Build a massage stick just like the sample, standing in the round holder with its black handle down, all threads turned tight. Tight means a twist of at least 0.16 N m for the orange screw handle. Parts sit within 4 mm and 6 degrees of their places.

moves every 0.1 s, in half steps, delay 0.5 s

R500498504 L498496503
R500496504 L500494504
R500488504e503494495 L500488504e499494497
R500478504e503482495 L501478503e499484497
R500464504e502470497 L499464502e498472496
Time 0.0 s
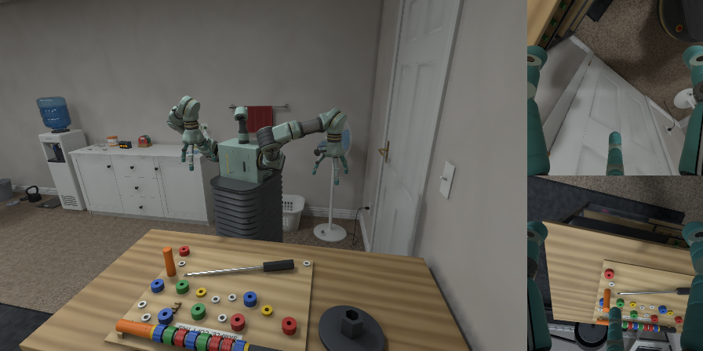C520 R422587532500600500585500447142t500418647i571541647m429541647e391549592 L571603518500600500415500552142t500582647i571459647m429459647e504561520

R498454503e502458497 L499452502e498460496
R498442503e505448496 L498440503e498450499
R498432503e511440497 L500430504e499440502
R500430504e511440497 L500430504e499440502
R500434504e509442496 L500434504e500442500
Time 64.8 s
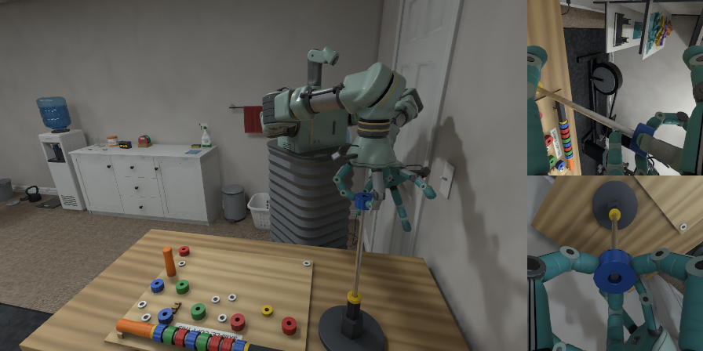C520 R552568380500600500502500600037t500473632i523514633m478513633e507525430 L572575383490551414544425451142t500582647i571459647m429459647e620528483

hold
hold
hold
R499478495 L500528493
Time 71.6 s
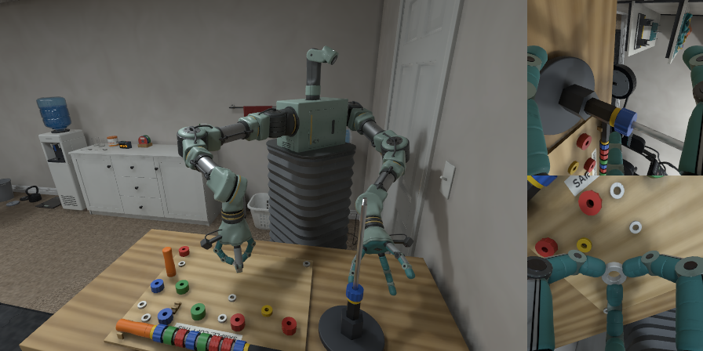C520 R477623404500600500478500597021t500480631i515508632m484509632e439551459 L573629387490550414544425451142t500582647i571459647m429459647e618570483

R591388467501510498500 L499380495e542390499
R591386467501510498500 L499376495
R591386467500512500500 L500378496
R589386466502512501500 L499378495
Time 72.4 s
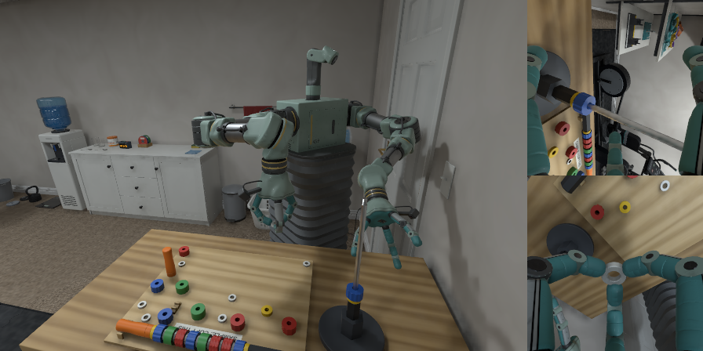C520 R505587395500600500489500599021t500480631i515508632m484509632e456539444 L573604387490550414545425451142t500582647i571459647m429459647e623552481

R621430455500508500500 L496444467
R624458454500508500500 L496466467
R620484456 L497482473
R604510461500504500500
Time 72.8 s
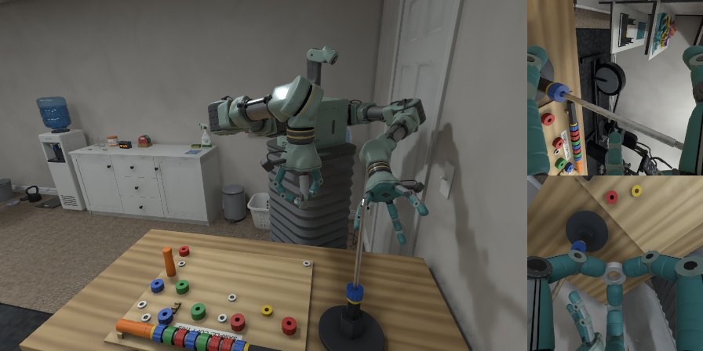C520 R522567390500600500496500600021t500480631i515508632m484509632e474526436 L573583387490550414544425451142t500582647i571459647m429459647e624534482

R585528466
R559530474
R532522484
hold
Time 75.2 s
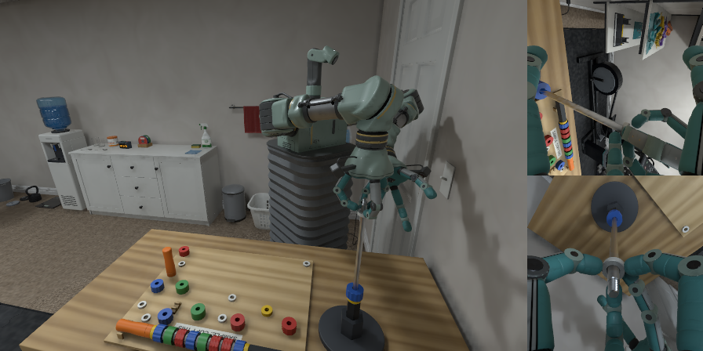C520 R552573380500600500501500600028t500476633i518509632m481510632e506528430 L573575383490550414544425451142t500582647i571459647m429459647e621529482

R499480495 L499532495
R499452495 L499562495
R500414493 L499602495
R492392493t500497500i503502500m497502500 L500624493
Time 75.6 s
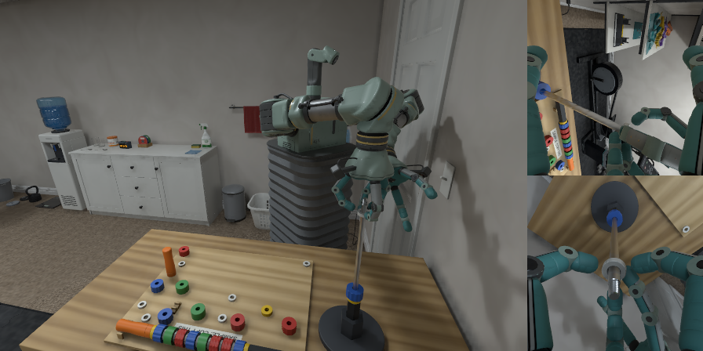C520 R552573380500600500501500600039t500472633i524513632m477513632e506528429 L573575383490551414544425451142t500582647i571459647m429459647e621529482

R460406497500498500500t500494502i506504503m494504503 L500638493
R417438503500494500500 L500644493
R380484507500490500500 L497646494
R362518507500486500500 L494644494
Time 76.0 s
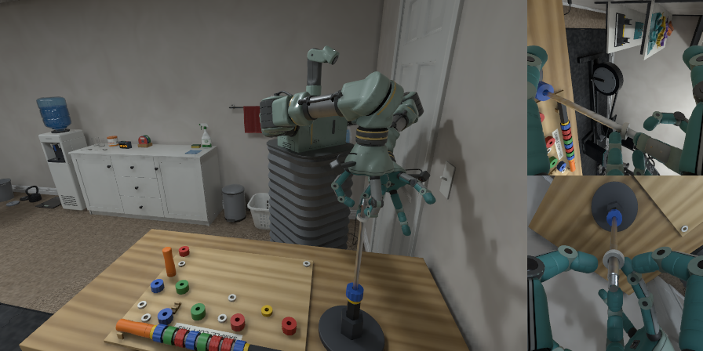C520 R551567380500600500501500600039t500472633i524513632m476514633e507524430 L573581383490551414544425451142t500582647i571459647m429459647e621534482

R363550508501482498500 L494628494
R377576509503478499500 L498606496
R397600507502474501500 L502578501e515550511
R414616505502472501500 L505556507e524530510
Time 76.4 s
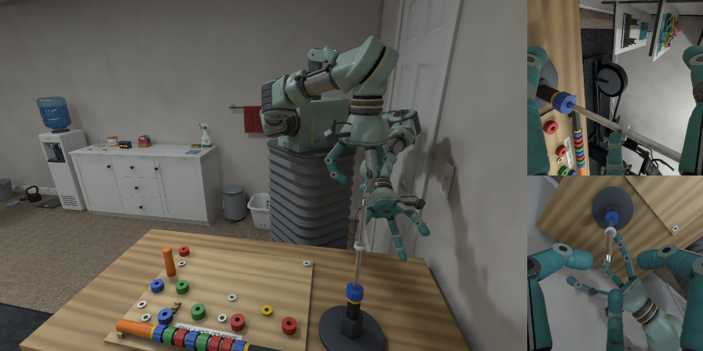C520 R545555381500600500500500600051t500467634i529517635m471517635e507517432 L574599383490551414545425451142t500582647i571459647m429459647e620545481

R427628502502472501500 L507536516
R430632501500472500500 L507520520
R430634501500472500500 L503510515
R427634502500472500500 L499504509
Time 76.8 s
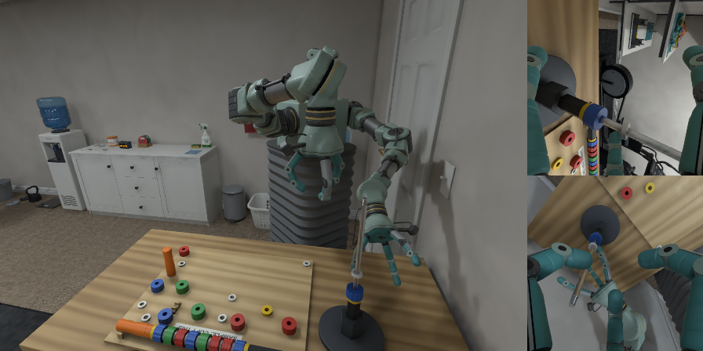C520 R524562383500600500490500600052t500466634i530517635m470517635e485520434 L572618383490551414544425451142t500582647i571459647m429459647e618561481

R428634504501472498500
R428634504500472500500
R429636503500470500500
R430636501500470500500
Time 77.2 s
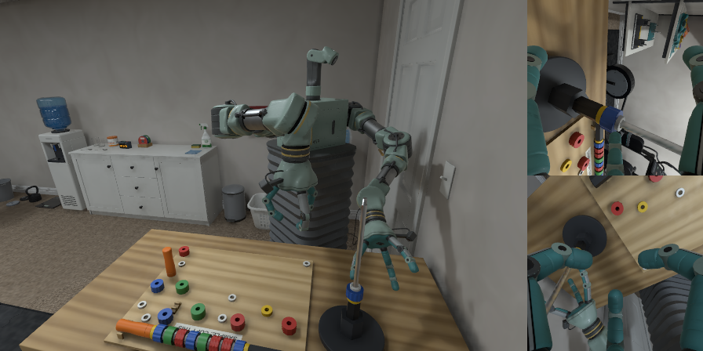C520 R513581384499600500475500597052t500466634i530517635m470517635e472531436 L574623386490550414544425451142t500582647i571459647m429459647e619566482

R430636501500472500500
R430634501500472500500
R429634503500474500500
R429634503500474500500
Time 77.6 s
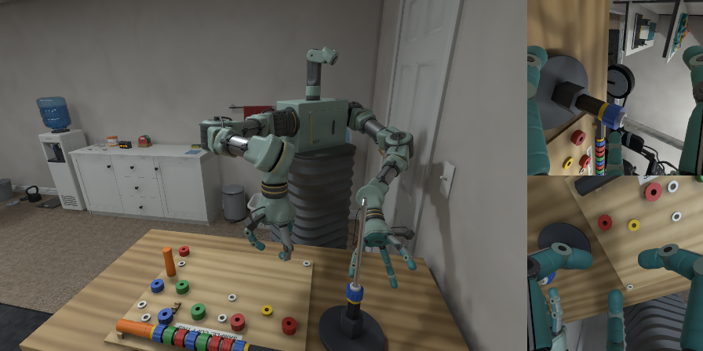C520 R501602385500600500461500592052t500466634i530517635m470517635e462542440 L573623387490550414544425451142t500582647i571459647m429459647e621566482

R428634504500476500500
R429630503500480500500
R437614501500484500500
R450592499
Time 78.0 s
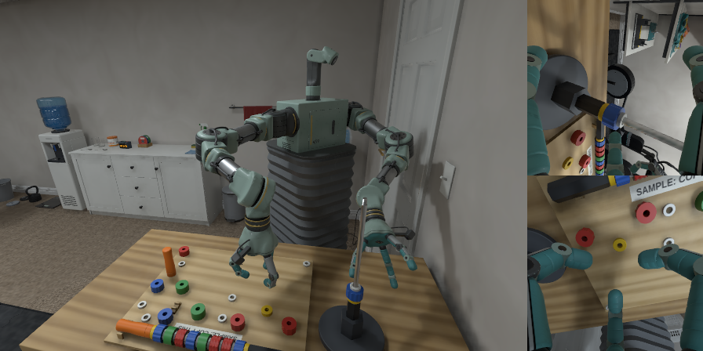C520 R491622386499600500447500585052t500466634i530517635m470517635e457550443 L574623387490551414545425451142t500582647i571459647m429459647e621566482

R467560497
hold
hold
hold
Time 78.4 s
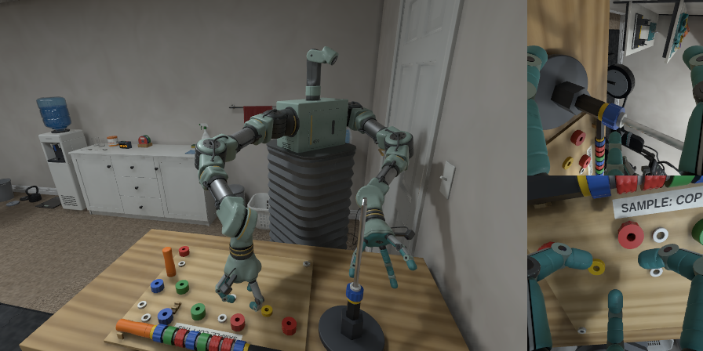C520 R480642388500600500437500578052t500466634i530517635m470517635e455558445 L573623387490550414544425451142t500582647i571459647m429459647e621566482

hold
hold
L500506493
L499508490
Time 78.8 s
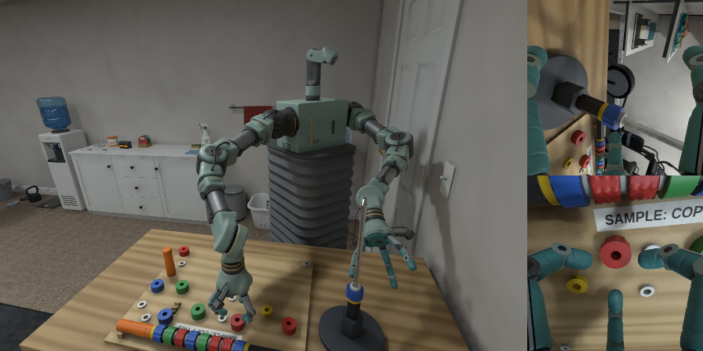C520 R475651388500600500435500576052t500466634i530517635m470517635e456563445 L573623387490551414544425451142t500582647i571459647m429459647e621566482

L498510487
L497510485
L496510486
hold
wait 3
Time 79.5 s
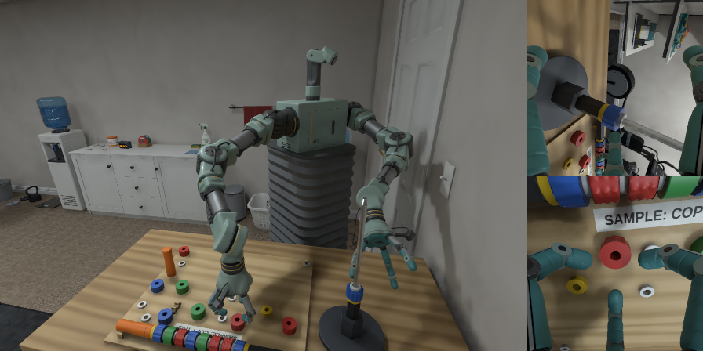C520 R475651388499600500435500576052t500466634i530517635m470517635e456564445 L574624386490550414545425451142t500582647i571459647m429459647e620566482

R497530494
R497556494
R497570494
R497566494t500505498i496498497m503498497
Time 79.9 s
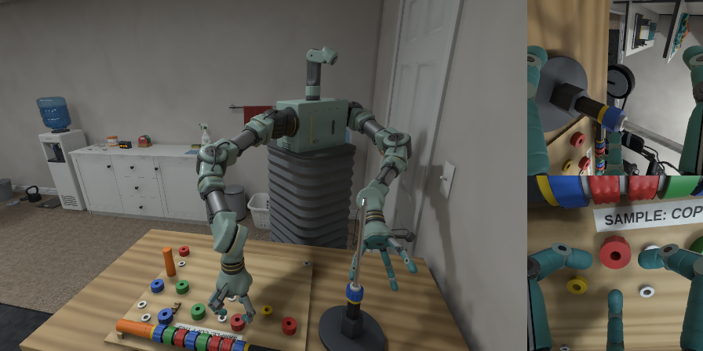C520 R475651388499600500435500576052t500466634i530517635m470517635e456564445 L573624386490550414544425451142t500582647i571459647m429459647e619566482

R498548492t500506498m504497497
R497532494i496498498m504497498
Rt500501500i496497500m503498500
Ri496497500m505497500
Ri496497500
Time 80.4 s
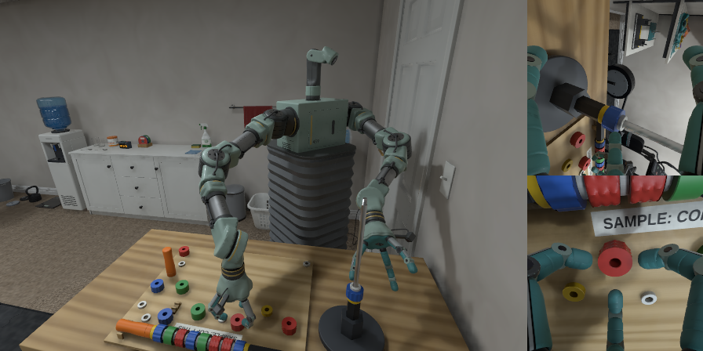C520 R475657388499600500435500576052t500466634i530517635m470517635e458567445 L573624386490550414544425451142t500582647i571459647m429459647e619566482

Rt500506500i495497500m505497500
Ri500501500m500500499
Rt500501499i498499498m503499498
R497496494t500502497i494496496m507496496
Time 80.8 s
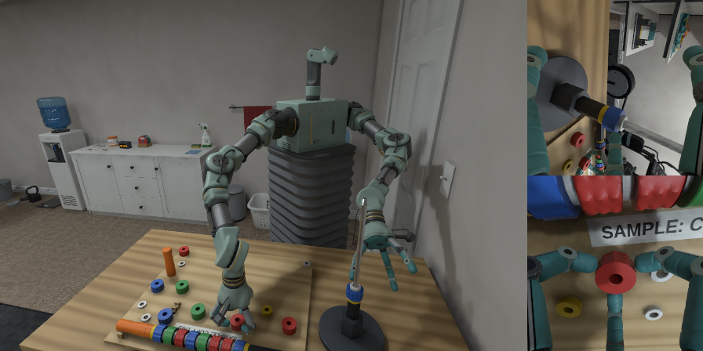C520 R475663388500600500435500576041t500471633i524514633m475514633e460570444 L573624386490550414544425451142t500582647i571459647m429459647e619566482

R497476494t500504497i490494495m510495495
R504444493t500505497i490495495
R516412493
R530388492500502500500
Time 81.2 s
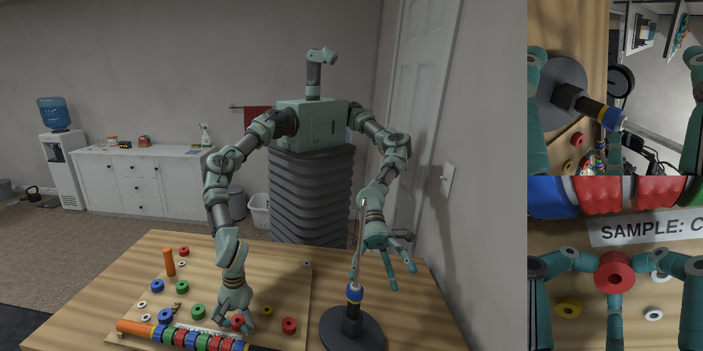C520 R475663388500600500435500576037t500474634i523513634m477513634e460570444 L573624386490550414544425451142t500582647i571459647m429459647e619566482

R545376489501508498500
R557372489501516498500e476428505
R565372487503520499500
R567374488502524501500
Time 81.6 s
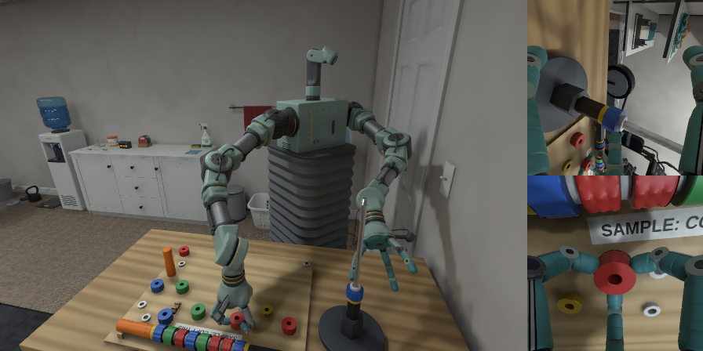C520 R475660388499600500435500576035t500473632i522512632m478512632e459568444 L573624386490551414544425451142t500582647i571459647m429459647e619566482

R567374488502526501500 L500504493
R569372489500528500500 L500490493
R569372489500528500500 L500468493
R569372489500528500500 L499440495
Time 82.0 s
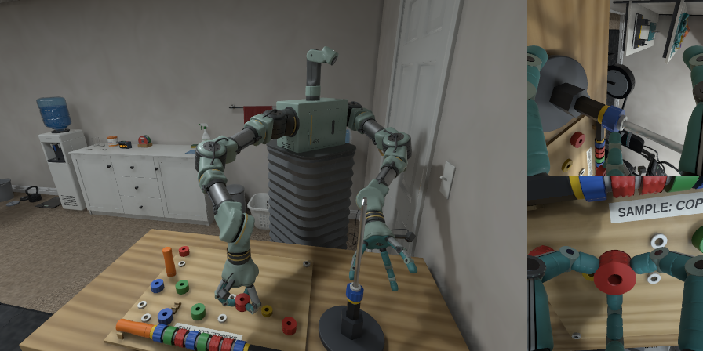C520 R482639387500600499438501579035t500473632i522512632m478512632e455556444 L573624386490550414544425451142t500582647i571459647m429459647e619567482

R569372489502528501500 L499414495
R570372487503530499500 L499398495
R570372487503530499500 L499390495
R570372487501530498500 L499388495e534398506
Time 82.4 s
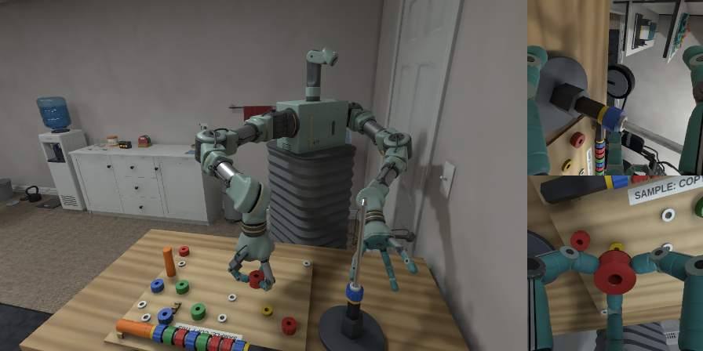C520 R493619386500600500450500586035t500473632i522512632m478512632e457549442 L573624386490551414544425451142t500582647i571459647m429459647e620566482

R569372489500528500500 L499388495e530396508
R569372489500528500500 L499386495
R570374487500528500500 L499388495
R575380486502528501500 L499398490
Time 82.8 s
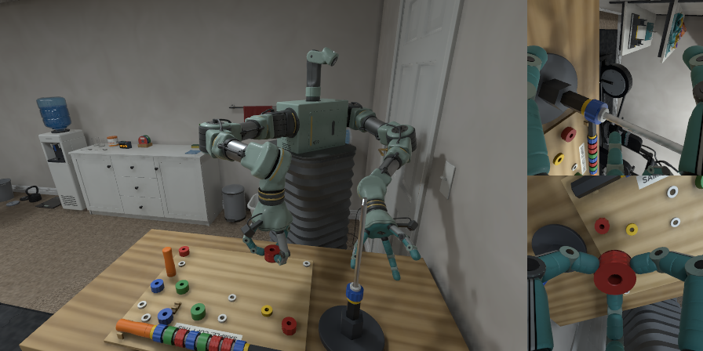C520 R502601385500600500461500592035t500473632i522512632m478512632e462542440 L573613386490550414545425451142t500582647i571459647m429459647e622558481

R585384485500528500500 L498414483
R601400485500526500500 L496434475
R617422482500524500500 L496456467
R624452482500520500500 L496472467
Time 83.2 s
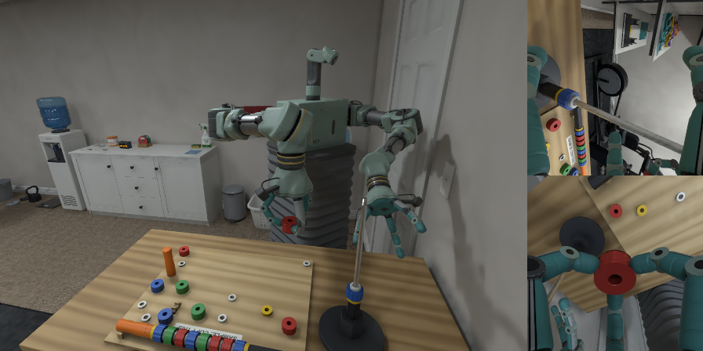C520 R514578384500600500478500598035t500473632i522512632m478512632e473529436 L573592386490550414544425451142t500582647i571459647m429459647e624540482

R620482480500514500500
R605508482500510500500m509497496
R585528485
R560530489
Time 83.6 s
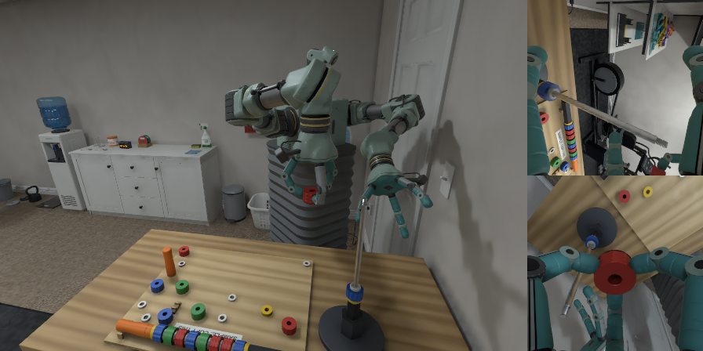C520 R528560382500600500493500600035t500473632i522512632m478512632e489519434 L573579384490551414544425451142t500582647i571459647m429459647e622531482

R533522491
hold
hold
L497502494
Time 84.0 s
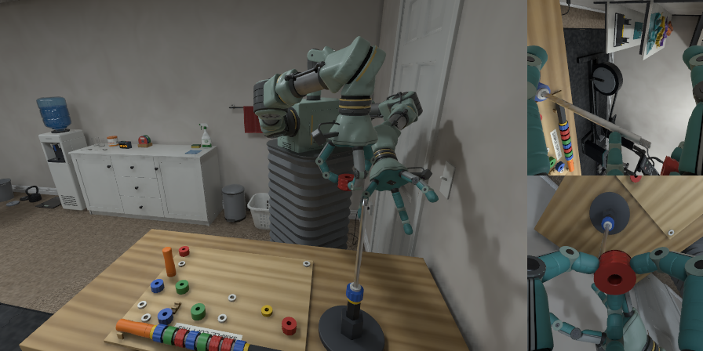C520 R546557380500600500501500600035t500473632i522512632m478512632e507517433 L573576381490551414545425450142t500582647i571459647m429459647e620531482

L500502493
R502504492
R503512490 L501502494500500500500
R503518490 L502500497
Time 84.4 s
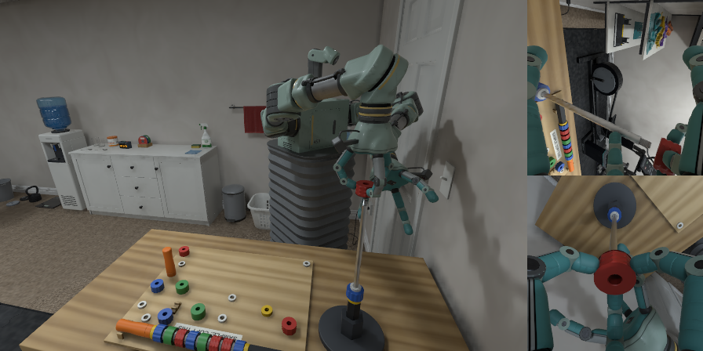C520 R552560380500600500502500600035t500473632i522512632m479512632e510519432 L573576381490551414544425451142t500582647i571459647m429459647e620530482

R502524492 L500498500
R500528493 L499496502
R499534495 L497496501
R499542495t500504498i492496496m507498497 L497498498500500500500
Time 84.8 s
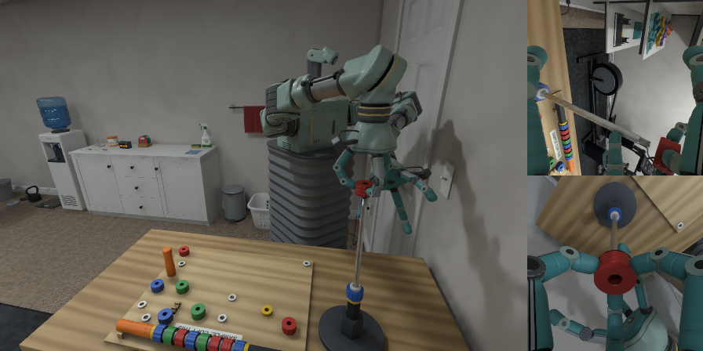C520 R552560380500600500502500600035t500473632i522512632m479512632e510519432 L573575381490550414544425451142t500582647i571459647m429459647e620530482

R499544495t500501499i497499499m502499499
R499540495t500499500i501500500m499500500
R500532493t500498500i502501500m498501500
R501522494t500497500i503502500m498502500 L501504494500500500500
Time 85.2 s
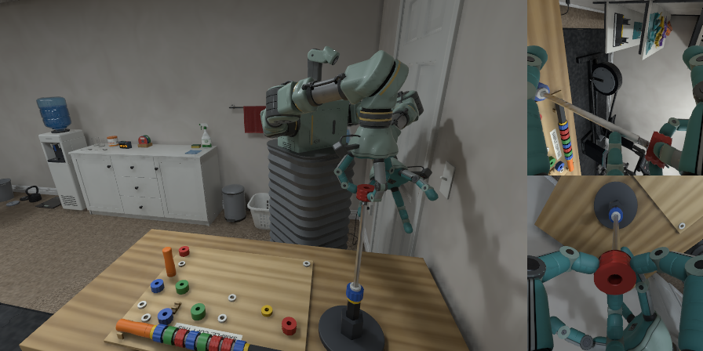C520 R552562380500600500502500600035t500473632i522512632m479512632e510521432 L573575382490550414545425451142t500582647i571459647m429459647e620530482

Rt500496500i503502500m497502500
Rt500494503i506504504m493504504
Rm494504504
hold
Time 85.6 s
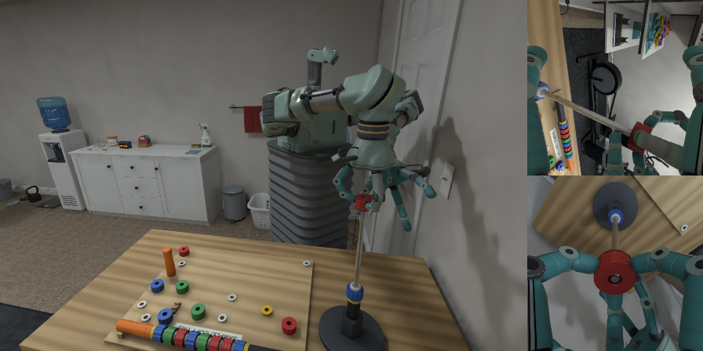C520 R552569380500600500502500600037t500473632i523513633m478512632e507524430 L573574383490550414544425451142t500582647i571459647m429459647e621529482

hold
hold
hold
L498502492
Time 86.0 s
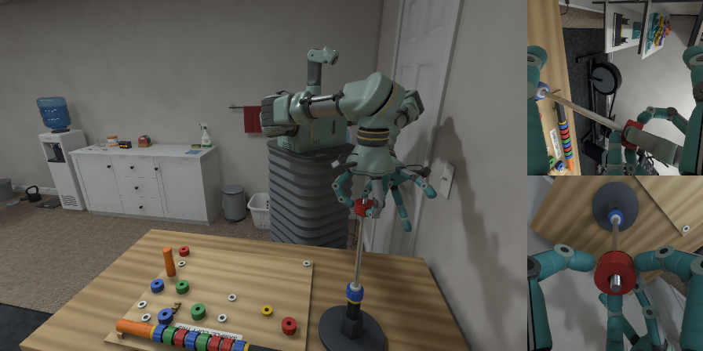C520 R552571380500600500502500600046t500468633i527515634m474515634e507526430 L573574383490550414545425451142t500582647i571459647m429459647e621529483

R502502492
hold
L500502493
hold
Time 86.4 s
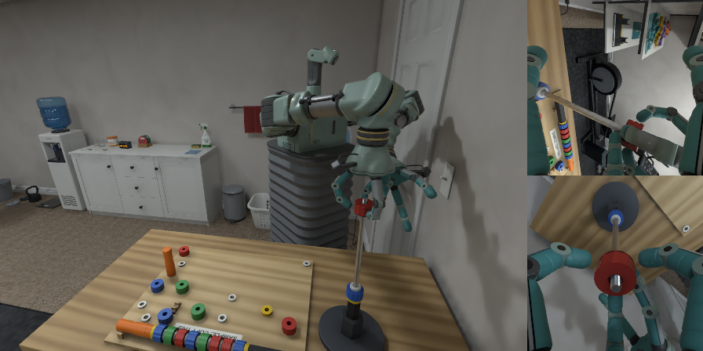C520 R552571380500600500502500600054t500465635i530517637m470518636e507526430 L573574383490550414544425451142t500582647i571459647m429459647e621529483

hold
R499476495 L499534490
R499448495t500503499i497498496m503498496 L497566485
R491412495t500507497i496498496m504498496 L496606486
